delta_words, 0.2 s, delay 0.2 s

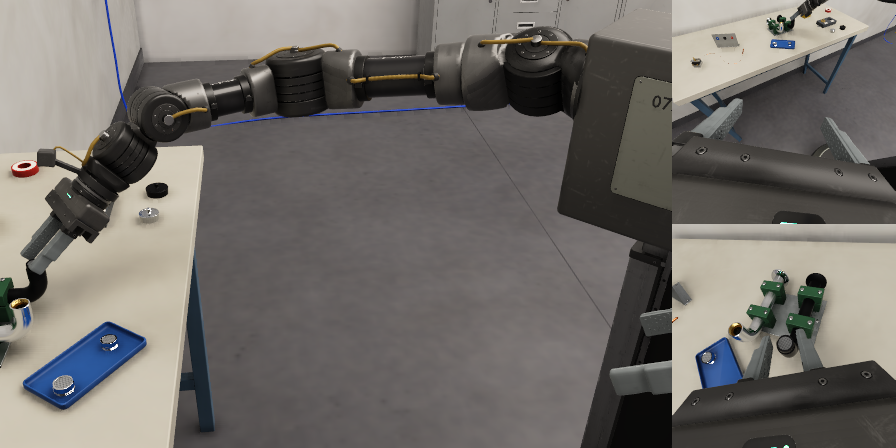R -450 615 907, -63 63 -45, -58 0 81, 34. L 269 419 481, -75 54 38, 54 18 82, 110. Camera 717, 0 52 85, 100 -1 0

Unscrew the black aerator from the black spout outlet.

R left 1 up 1 near 3 cw 49 L down 1 near 1 tipaway 0
